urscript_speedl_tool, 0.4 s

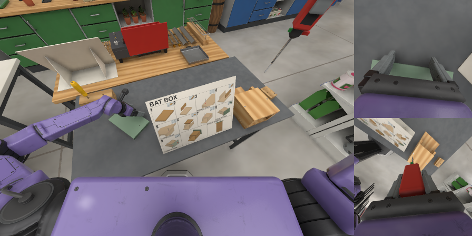R 346 111 387, 4 100 -3, 40 1 92, 46. L -252 611 404, 30 85 44, 83 0 -57, 90. Base. Head 0 60. Camera 636, 0 87 50, 100 0 0

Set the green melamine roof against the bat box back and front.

speedl(in_tool([0.000, 0.000, 0.000, 0.00, 0.00, 0.00]), a=5) # right
rq_move(158) # right
speedl(in_tool([-0.037, -0.006, -0.022, 0.06, 0.01, -0.11]), a=5) # left
rq_move(11) # left
set_base([0.000, 0.000, 0.000])
set_head([0.00, 0.00])
